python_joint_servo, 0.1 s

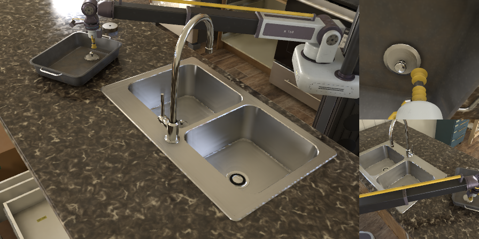R joints -11 95 304 301 0 -95 0, 1112 206 212, 0 0 -100, 19 -98 0, 40. Torso joints 563. Camera 540 1726 1056, 8 -78 -62, -99 -14 5
arm.servo_j([-0.191, 1.652, 0.304, 0.301, 0.001, -1.650, -0.003])
arm.gripper.move(0.040)
torso.move(0.563)

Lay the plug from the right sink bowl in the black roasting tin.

arm.servo_j([-0.207, 1.693, 0.294, 0.292, 0.001, -1.691, 0.000])
